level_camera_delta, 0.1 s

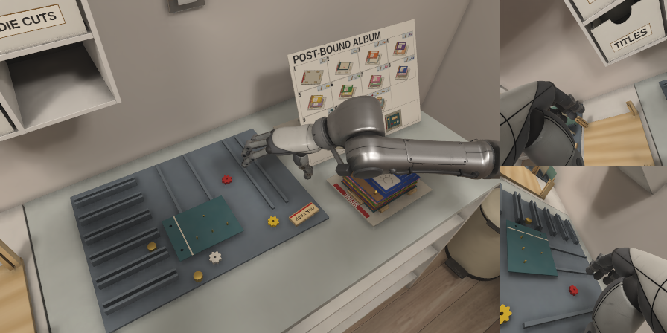R 60 583 520, -16 97 16, -96 -20 20, 104, tips 7 -22 127, 25 123 129, 7 123 129, -12 123 125. L -395 307 127, 0 100 0, 81 0 -59, 104, tips 9 10 133, 25 -112 135, 7 -113 135, -11 -113 131. Base. Camera 1473, 0 74 67, 100 0 0

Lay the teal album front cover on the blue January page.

R449510479498526501500t500500500i500499501m500499501 L499501499500500500500 B500500500
